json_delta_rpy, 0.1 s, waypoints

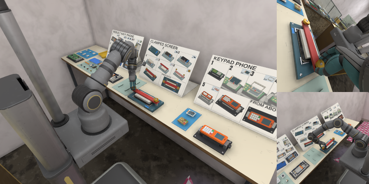R 425 139 64, 0 0 -100, -81 -58 0, 26, tips 13 20 105, 20 58 105, 5 59 105. Base. Camera -132 -576 680, 51 62 -59, 73 -68 -9

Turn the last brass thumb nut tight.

{"arm": {"position": {"x": -0.2, "y": -0.9, "z": -0.2}, "rotation": {"roll": 0.0, "pitch": 0.0, "yaw": -1.6}, "grip": 0.23, "thumb": {"thumb_x": 1.0, "thumb_y": 8.7, "thumb_z": -2.1}, "index": {"index_x": -0.8, "index_y": -2.5, "index_z": -1.0}, "middle": {"middle_x": 0.0, "middle_y": -1.8, "middle_z": -0.1}}, "base": {"forward": 0.0, "left": 1.1, "turn_left": 0.0}}
